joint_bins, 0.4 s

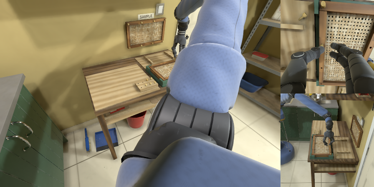R joints 1 121 -59 70 -42 46 -69, 271 -1130 101, 0 0 -100, -81 59 0, 16, tips 0 -20 176, 15 19 178, -15 19 178. Torso joints 560. Base. Head -63 42. Camera 90 -84 582, 34 -66 -67, -89 -45 0

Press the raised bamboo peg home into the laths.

128 124 127 128 130 125 129 28 128 128 128 128 128 128 128 128 128 128 128 128 128 128 128
